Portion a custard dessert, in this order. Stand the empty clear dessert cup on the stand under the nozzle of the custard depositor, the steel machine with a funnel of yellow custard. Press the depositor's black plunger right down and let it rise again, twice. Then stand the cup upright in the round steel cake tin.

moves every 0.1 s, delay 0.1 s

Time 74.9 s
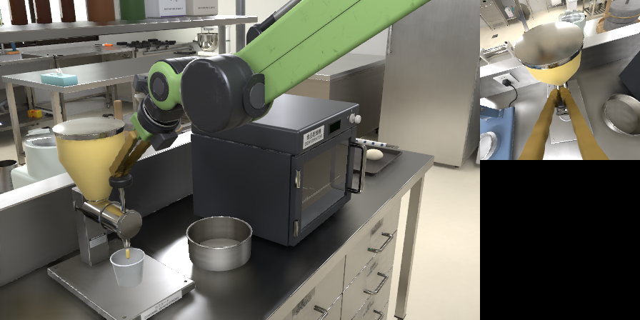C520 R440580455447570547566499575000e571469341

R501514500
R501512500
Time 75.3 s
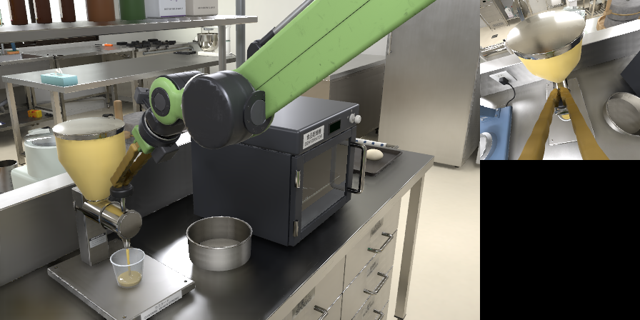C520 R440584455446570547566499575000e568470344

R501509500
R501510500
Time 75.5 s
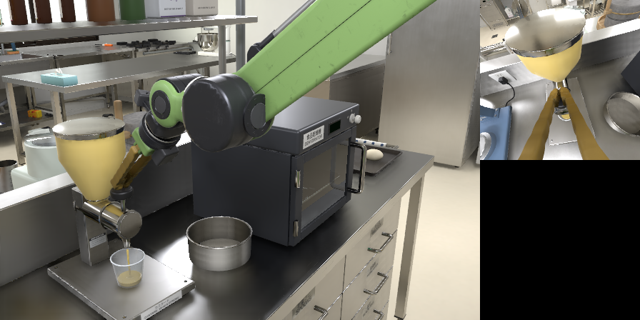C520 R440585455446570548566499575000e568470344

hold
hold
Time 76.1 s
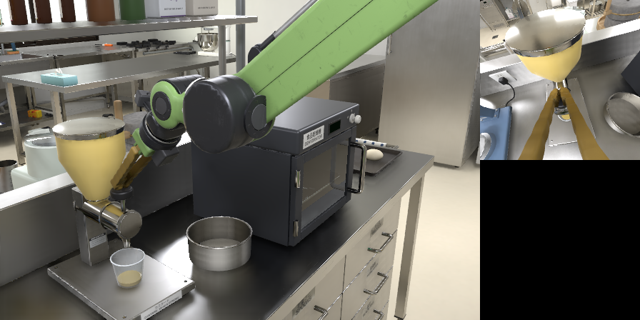C520 R440585455446569548566500575000e568470344

hold
R501505501
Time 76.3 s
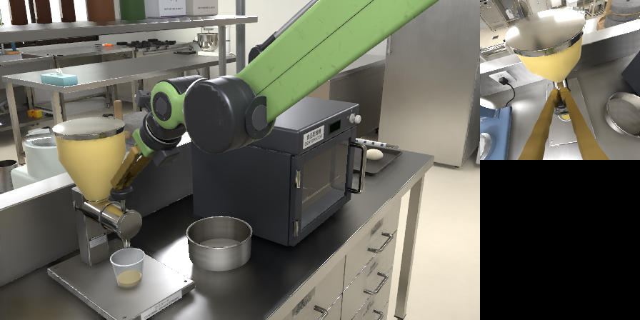C520 R440585455446569548566500575000e568470344

R501496501
R501484501
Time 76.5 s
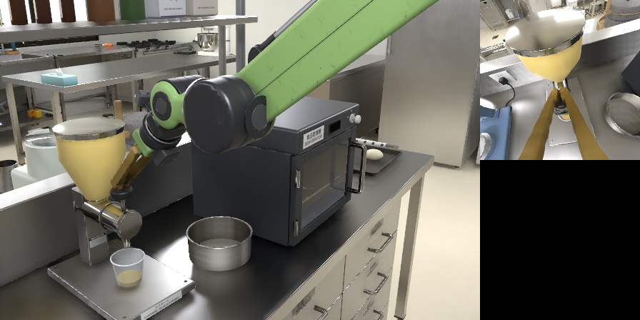C520 R440585455446570547566500575000e568470344

R501478501
R501480501
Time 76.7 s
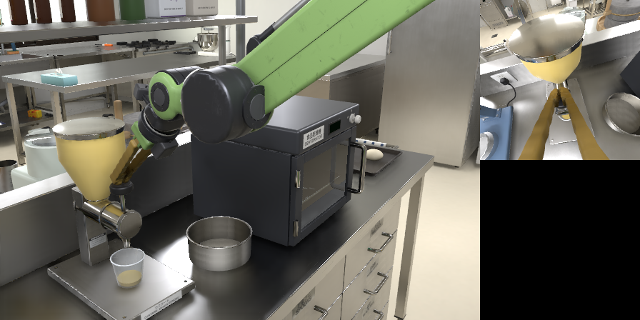C520 R440581455447571547566500575000e570470342

R501486501
R502495501
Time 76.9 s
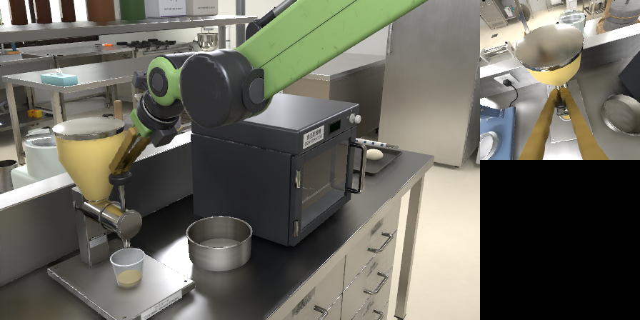C520 R440577455447571547566499575000e572469340

R502505500
R501513500
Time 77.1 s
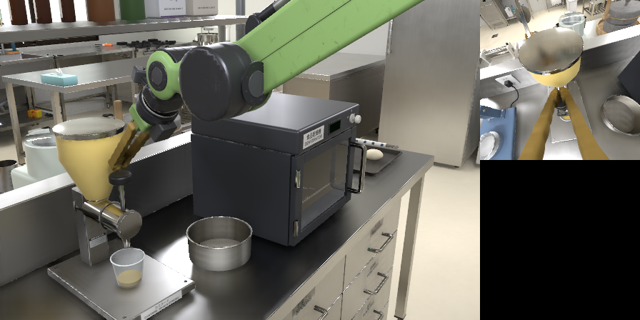C520 R440575455447571547566499575000e573469340

R501516501
R502517501
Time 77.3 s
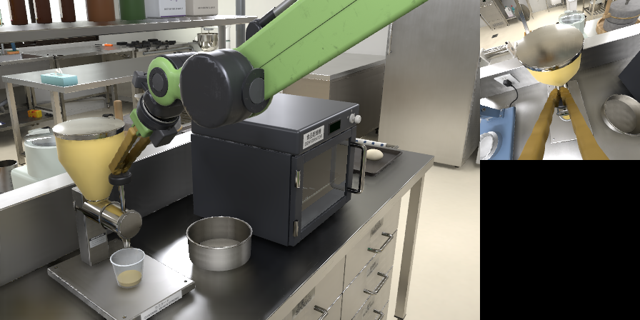C520 R440578455447571547566499575000e571469341

R502517501
R502514501
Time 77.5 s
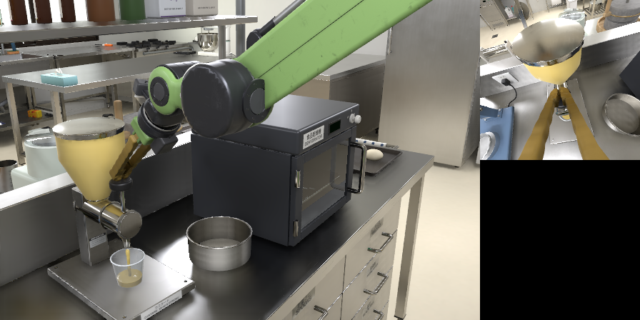C520 R440581455447570547566500575000e570469342

R502512501
R502510501
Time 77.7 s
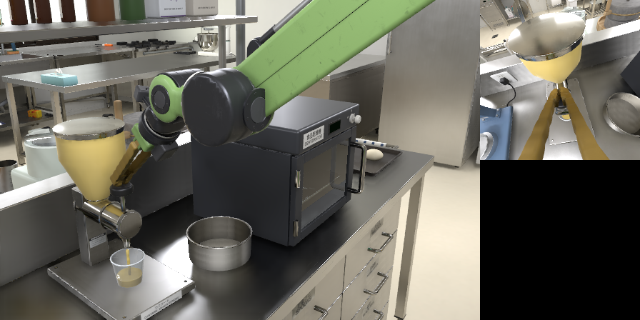C520 R440584455446570547566500575000e569469343

R502510501
R502509501
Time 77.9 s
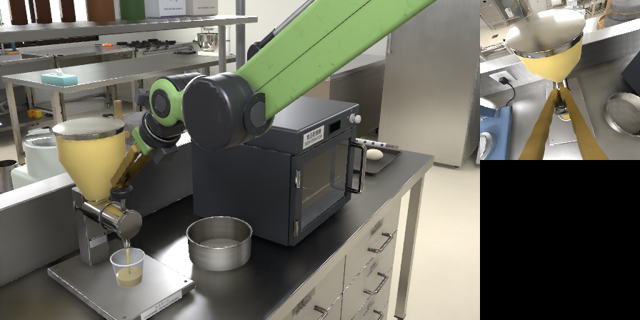C520 R440585455446570547566500575000e568470344

R502510501
hold
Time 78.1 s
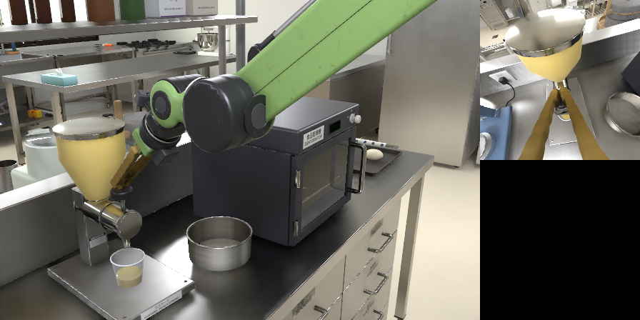C520 R440585455446570547566500575000e568470344

hold
R502501501
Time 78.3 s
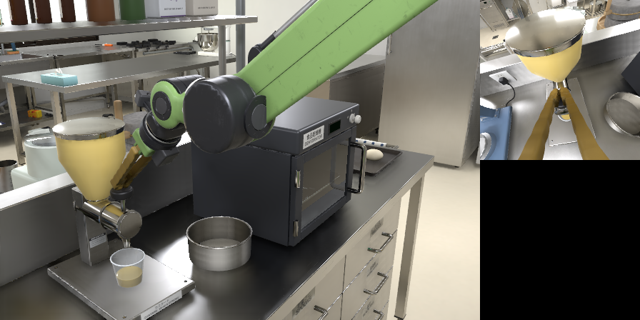C520 R440585455446569548566500575000e568470344

R502491501
R502479500
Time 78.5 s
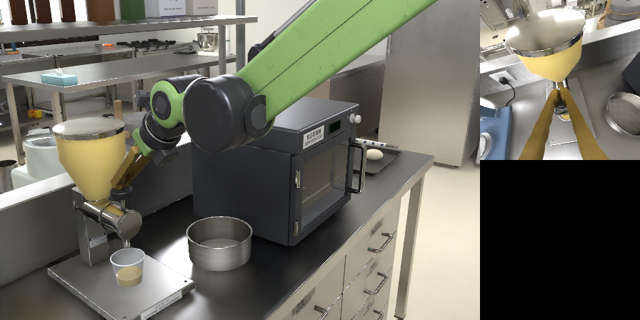C520 R440585455446570547566500575000e568470344

R504473499499500500510
R510476493500500500507
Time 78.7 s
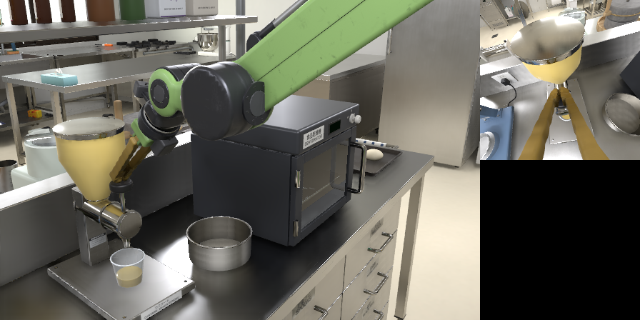C520 R440580455447571547566500575000e571469341

R518484486500500500538
R524494481
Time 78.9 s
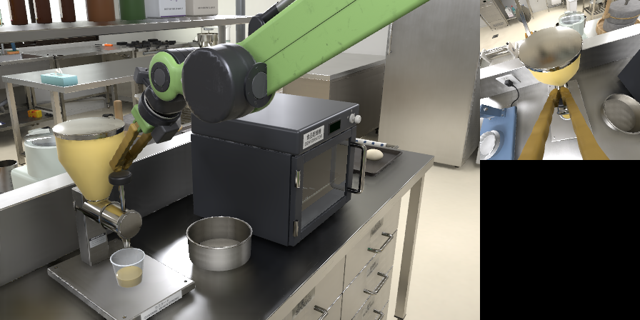C520 R442575453447571547566500575004e575469338

R527506479500500500540
R523522482500500500540
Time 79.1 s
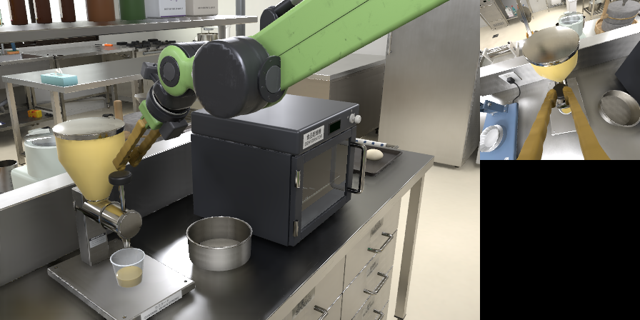C520 R447573449447571547566500575016e580469333

R516536488500500500540
R508545496500500500540
